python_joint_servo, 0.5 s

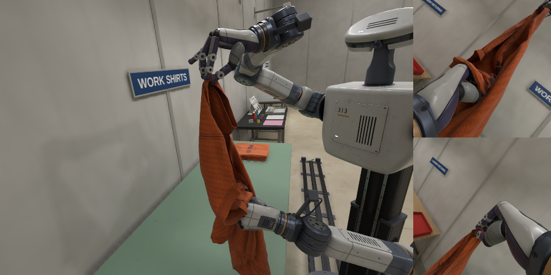R joints 122 16 -84 87 -135 88 -106, 643 -16 787, 64 -8 -77, 76 -10 64, 0, tips 15 31 123, 21 45 124, 3 43 124, -12 47 121, -28 88 110. L joints 19 12 -27 98 104 -11 -3, 599 -24 450, 22 -97 12, -90 -24 -35, 0, tips 14 -40 125, 22 -51 126, 5 -50 126, -12 -47 122, -27 -49 109. Torso joints 900. Base. Camera 804 400 795, -31 -89 -33, -93 36 -11
right.servo_j([2.121, 0.282, -1.460, 1.525, -2.363, 1.534, -1.846])
right.gripper.move(0.000)
right.move_thumb(0.015, 0.031, 0.123)
right.move_index(0.021, 0.045, 0.124)
right.move_middle(0.003, 0.043, 0.124)
right.move_ring(-0.012, 0.047, 0.121)
right.move_little(-0.028, 0.088, 0.110)
left.servo_j([0.332, 0.206, -0.470, 1.709, 1.816, -0.192, -0.057])
left.gripper.move(0.000)
left.move_thumb(0.014, -0.040, 0.125)
left.move_index(0.022, -0.051, 0.126)
left.move_middle(0.005, -0.050, 0.126)
left.move_ring(-0.012, -0.047, 0.122)
left.move_little(-0.027, -0.049, 0.109)
torso.move(0.900)
base.move(0.000, 0.000, 0.000)

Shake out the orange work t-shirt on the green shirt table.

right.servo_j([2.062, 0.436, -1.477, 1.592, -2.388, 1.408, -1.893])
right.move_thumb(0.019, 0.058, 0.112)
right.move_index(0.019, 0.030, 0.116)
right.move_middle(0.005, 0.038, 0.121)
right.move_little(-0.027, 0.089, 0.110)
left.servo_j([0.394, 0.207, -0.462, 1.739, 1.888, -0.449, -0.136])
left.move_thumb(0.019, -0.075, 0.107)
left.move_index(0.019, -0.030, 0.116)
left.move_middle(0.005, -0.039, 0.120)
left.move_ring(-0.012, -0.048, 0.122)
left.move_little(-0.027, -0.050, 0.109)
